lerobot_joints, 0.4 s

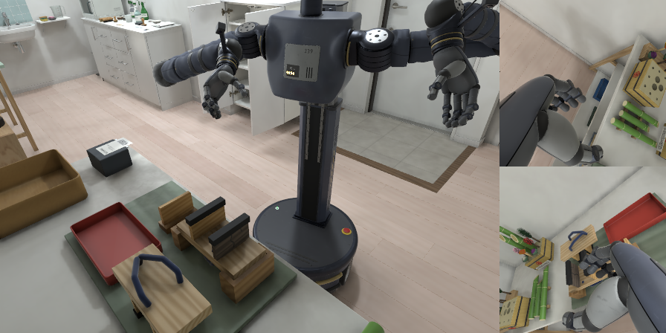R joints 69 45 -62 141 -150 81 -22, 492 -44 340, 47 84 -29, 79 -54 -29, 68, tips 15 5 124, 21 88 126, 4 89 125, -12 89 122, -27 91 108. L joints 64 104 -35 134 -101 87 -9, 417 444 375, 86 -16 -48, 21 -74 63, 68, tips 15 -6 124, 21 -88 126, 4 -89 125, -12 -89 122, -27 -91 108. Torso joints 686. Base. Camera 1143 418 661, -70 -45 -55, -50 86 -5
{"right_j1.pos": 69.4, "right_j2.pos": 44.7, "right_j3.pos": -61.8, "right_j4.pos": 140.6, "right_j5.pos": -149.9, "right_j6.pos": 81.1, "right_j7.pos": -22.4, "right_grip.pos": 71, "right_thumb_x.pos": 15.1, "right_thumb_y.pos": 5.4, "right_thumb_z.pos": 124.4, "right_index_x.pos": 21.0, "right_index_y.pos": 87.9, "right_index_z.pos": 125.6, "right_middle_x.pos": 4.0, "right_middle_y.pos": 88.7, "right_middle_z.pos": 125.3, "right_ring_x.pos": -12.5, "right_ring_y.pos": 88.6, "right_ring_z.pos": 121.7, "right_little_x.pos": -27.4, "right_little_y.pos": 91.2, "right_little_z.pos": 108.4, "left_j1.pos": 63.6, "left_j2.pos": 104.2, "left_j3.pos": -35.2, "left_j4.pos": 133.6, "left_j5.pos": -100.6, "left_j6.pos": 87.4, "left_j7.pos": -9.0, "left_grip.pos": 70, "left_thumb_x.pos": 15.2, "left_thumb_y.pos": -5.7, "left_thumb_z.pos": 124.4, "left_index_x.pos": 21.0, "left_index_y.pos": -87.9, "left_index_z.pos": 125.6, "left_middle_x.pos": 4.0, "left_middle_y.pos": -88.6, "left_middle_z.pos": 125.3, "left_ring_x.pos": -12.5, "left_ring_y.pos": -88.9, "left_ring_z.pos": 121.6, "left_little_x.pos": -27.4, "left_little_y.pos": -91.2, "left_little_z.pos": 108.4, "t1.pos": 686.4, "forward.pos": 0.0, "left.pos": 0.0, "turn_left.pos": 0.0}

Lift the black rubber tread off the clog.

{"right_j1.pos": 56.3, "right_j2.pos": 38.0, "right_j3.pos": -53.2, "right_j4.pos": 137.0, "right_j5.pos": -155.5, "right_j6.pos": 80.5, "right_j7.pos": 6.9, "right_grip.pos": 47, "right_thumb_x.pos": 15.1, "right_thumb_y.pos": 15.9, "right_thumb_z.pos": 124.5, "right_index_x.pos": 21.0, "right_index_y.pos": 78.5, "right_index_z.pos": 125.7, "right_middle_x.pos": 4.0, "right_middle_y.pos": 79.9, "right_middle_z.pos": 125.4, "right_ring_x.pos": -12.5, "right_ring_y.pos": 75.9, "right_ring_z.pos": 121.7, "right_little_x.pos": -27.6, "right_little_y.pos": 77.5, "right_little_z.pos": 109.4, "left_j1.pos": 62.3, "left_j2.pos": 92.4, "left_j3.pos": -36.4, "left_j4.pos": 129.6, "left_j5.pos": -96.5, "left_j6.pos": 80.6, "left_j7.pos": 13.9, "left_grip.pos": 47, "left_thumb_x.pos": 15.1, "left_thumb_y.pos": -15.2, "left_thumb_z.pos": 124.5, "left_index_x.pos": 21.0, "left_index_y.pos": -78.6, "left_index_z.pos": 125.6, "left_middle_x.pos": 4.0, "left_middle_y.pos": -79.9, "left_middle_z.pos": 125.4, "left_ring_x.pos": -12.5, "left_ring_y.pos": -76.1, "left_ring_z.pos": 121.6, "left_little_x.pos": -27.6, "left_little_y.pos": -77.5, "left_little_z.pos": 109.4, "t1.pos": 686.4, "forward.pos": 0.1, "left.pos": 0.0, "turn_left.pos": 0.0}
